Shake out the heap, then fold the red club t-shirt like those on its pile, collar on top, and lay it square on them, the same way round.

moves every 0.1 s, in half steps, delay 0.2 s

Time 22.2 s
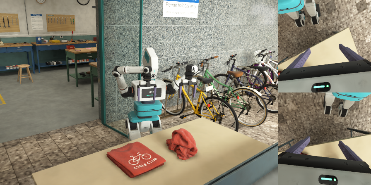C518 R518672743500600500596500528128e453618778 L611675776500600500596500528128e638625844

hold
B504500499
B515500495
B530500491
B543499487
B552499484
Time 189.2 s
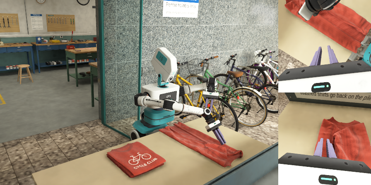C518 R664727661547574452422510438014e559661687 L649692733490596475403496523026e676653817

R500452502 L550500493506468497500
R500458500 L540500495504474497500
R500470500 L528500496502482498500
R500484500 L514500498
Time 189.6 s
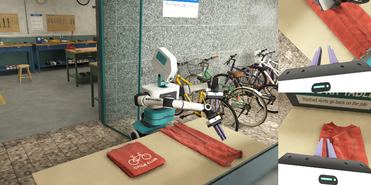C518 R664716661547574452422510438014e558656688 L661692731500598479400498495026e675652815

L504500499500498498500
hold
hold
R481496482498498500528 L514500482496498499516
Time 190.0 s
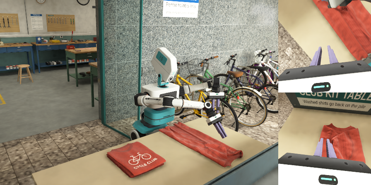C518 R664713661547574452422510438014e558655688 L664692731502598479401500489026e675651815

R460492461496496503500 L529500462490494497500
R439488440496494503500e439478454 L541504444483490496500
R430486429494492503500 L551506432477488495500
R429484427494492501500 L555506428475488493500
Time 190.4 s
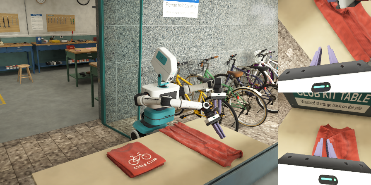C518 R658712656547574452423508436014e554653684 L668692725504597474401500485026e675652813

R436488430494492503500 L553508428477488493500
R445492435494492503500 L551508428477488493500e502510484
R453494440494492503500 L551510430475488495500e501508490
R464494446494492503500 L550512435475488495500
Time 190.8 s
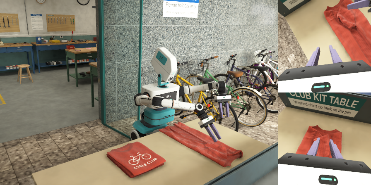C518 R643709640550572451427504431042e537650674 L680694710511590459403501476042e676655810

R475496453494494501500 L546512435477488493500
R484500456496496499500 L537514430481492493500
R488504459498498498500 L524516426485494494500
R492504459498498498500 L511518418487494496500
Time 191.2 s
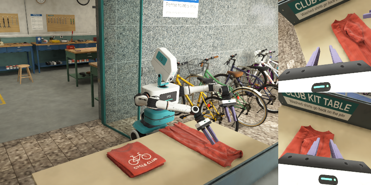C518 R636708628552570451431500427042e528651670 L690697695519582446405500468042e676657806

R496504458495498497500 L500522413487494496500
R498508458e500510498 L494526410487496494500
R501510460497500496500e504508499 L487528407487496494500
R507510461497498496500 L483530405487494496500
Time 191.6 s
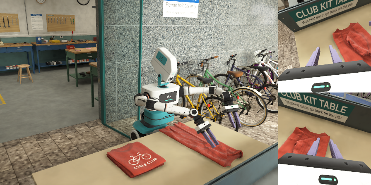C518 R635709619554568450432499426042e526654668 L692701677524576439407501464042e675660794

R509514460495498497500 L481532408487494496500
R513516464495498497500 L486536413487496494500
R516518468497498496500 L491540418487496494500
R520528471 L496546426490496497500
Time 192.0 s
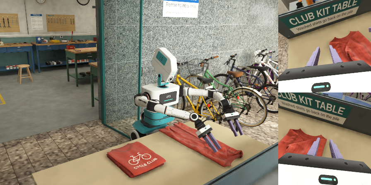C518 R636712610556566449433499426042e528657668 L689708656529569434408501460042e669664778

R523536475 L499552436494498499500
R522536481 L502546453
R518530487 L502534469
R509516495 L502518486
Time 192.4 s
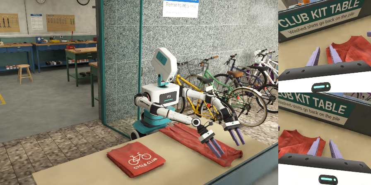C518 R640718605557565450434500425042e534664670 L689717642531565431409500459042e660671764

hold
hold
hold
R502514500 L496514501
R502528500498500500500 L494526503
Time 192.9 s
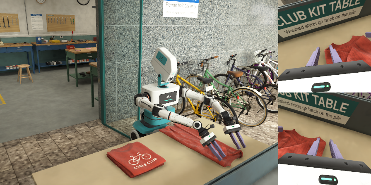C518 R643722603557565449434500425042e538667671 L689722638532565430409500459042e657674760

R502536500 L493534505
R502534500500500498500 L493532505500498500500
R500532500 L492532503
R500530500 L492530503
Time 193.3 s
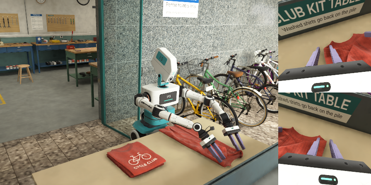C518 R643727603557564449434499425042e539670672 L688727639532565431409500459042e657676760

R502520500 L494518503
hold
hold
L500504500
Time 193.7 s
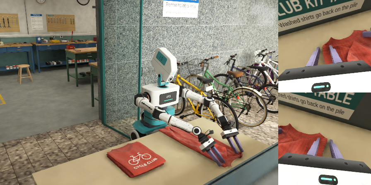C518 R643732603558564449434500425042e539673672 L686732640532564431409500458042e657679761

R500504500500500502492 L500504500500500500492
R500504502 L498504498
R503504506 L494504499
R505504505 L492504497
R505504503500500500492 L494504497502500500492
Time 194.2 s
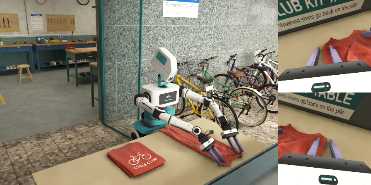C518 R643732603558564449434500425042e540673672 L686732640533564430409500458042e657679761

R505504505 L494504497
R503504504500500502492 L495504497502500500492
R503504506 L494504497
R503504506500500500492 L496504499500500500492
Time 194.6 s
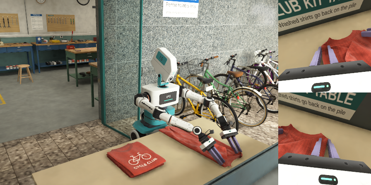C518 R644732604558563449434500425026e540673672 L685732639533564430409500458026e657679760

R505504505 L494504497
R503504504500500502496 L495504497502500500496
R503504504 L496506499
R500504502502500502497 L500506500500500500497
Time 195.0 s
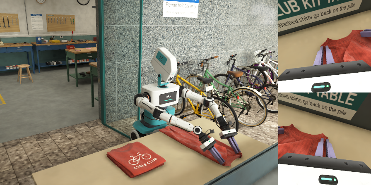C518 R645732605558563449434500425011e540673672 L683732638533564430409500458011e656679760

hold
R500504502500500500500
hold
hold
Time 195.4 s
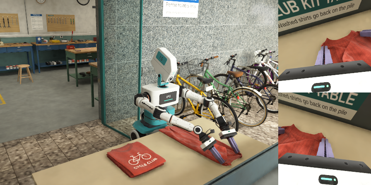C518 R645732606558564449434500425003e541673673 L683732638533564430409500458004e656679760

hold
hold
R500498500500494498500 L500498502500506500500
R498488502499486496500 L499490504496514501500
R495478505497478492500 L497480506492522499500e529494534
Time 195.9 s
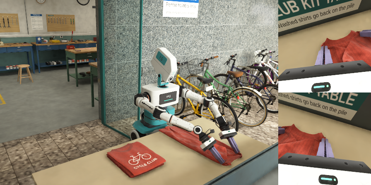C518 R645732606558563449434499425003e541673673 L683732638533563430409500458004e656679760

R493470509495474491500 L495472509490526499500e531492538
R491470511494472489500 L493468509488528500500
R493472511494472489500 L493472509488530498500
R493474511495472491500 L493474509490530497500
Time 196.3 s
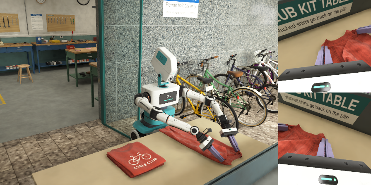C518 R644728607568559456446500416003e533672669 L682728640522560423404499472004e661678766

R492476513494472489500 L491474509488528498500
R491476511494478483500 L491476511482522498500
R493478509493484477500 L491478509476516499500
R493478511490488473500 L491480509472510500500
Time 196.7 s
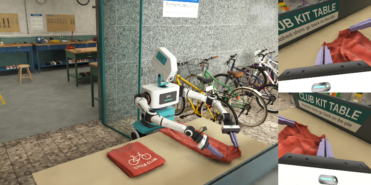C518 R643722609580552470464501407003e524677666 L680722642506552415400499493004e666680773

R491480511490490471500 L491480509470508500500
R492480513492492471500 L491478511470508502500
R492480513492492471500 L489478512470510502500
R490478515492492471500 L490478514470510500500
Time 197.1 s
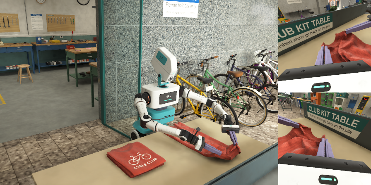C518 R641718611590536475473501404003e515688666 L679718643498536407400499501004e669689781

R486478518492494471500 L488478516470506500500
R482476519491506477500 L489476522475494497500
R481474523492516483500 L485474522481482496500
R481474527494518487500 L479474523486482498500
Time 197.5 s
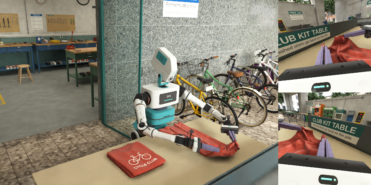C518 R639713615597512479479501402003e511705671 L677713647492512401400498508004e664706787

R483480526497516490500 L477480523488486500500e539432523
R483482526499514492500e465462481 L483484523492486501500e526444515
R483486524499512494500e474470487 L487488522494486501500e515462508
R483488523497512494500e483480492 L487486520494486499500e509478507
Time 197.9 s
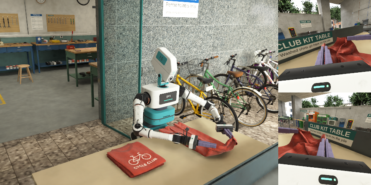C518 R634708620594500466466500406003e501704671 L672707652504500400400500496004e670698794

R488490518497510494500 L488490516496490499500
R493496509 L493494507498496500500
hold
hold
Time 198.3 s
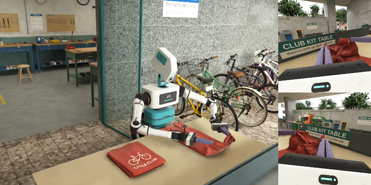C518 R631705625591495458458500409003e497699669 L670705656514496401401500486004e672692796

hold
hold
R502500500500502500500
hold
hold
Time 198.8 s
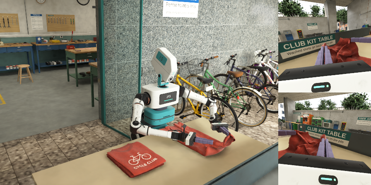C518 R631705625590495458458500409003e496699669 L669705656515496401401500485004e672692796

hold
hold
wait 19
R489492508500504500500 L497494510498494500500
R480484515498510498500 L493486523496488499500
